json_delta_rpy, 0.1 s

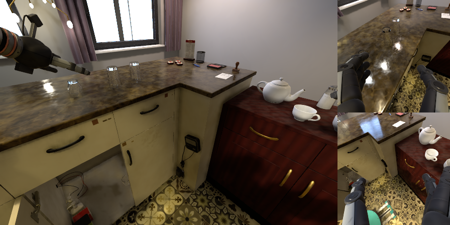R 306 -525 1145, 80 -4 -60, -8 -100 -5, 126, tips 0 -76 145, 23 103 129, 0 74 147, -23 103 129. L 690 186 1154, 75 -39 -53, -53 -84 -14, 110, tips 0 65 145, 23 -63 147, 0 -63 147, -23 -63 147. Base. Head -14 32. Camera 137 -22 1271, 83 -21 -52, -25 -97 0

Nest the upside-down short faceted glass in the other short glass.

{"left": {"position": {"x": 17.4, "y": 11.3, "z": -7.0}, "rotation": {"roll": -1.1, "pitch": 0.6, "yaw": 3.5}}}
